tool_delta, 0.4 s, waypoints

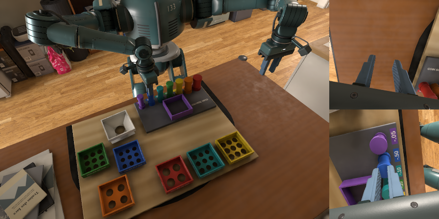R -94 569 573, 0 100 0, -41 0 91, 14. L 375 487 580, 1 100 0, -95 1 -30, 33. Base. Camera 683, -4 77 63, 100 5 0

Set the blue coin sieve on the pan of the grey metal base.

R503497496500500500500 L500500500 B501500500
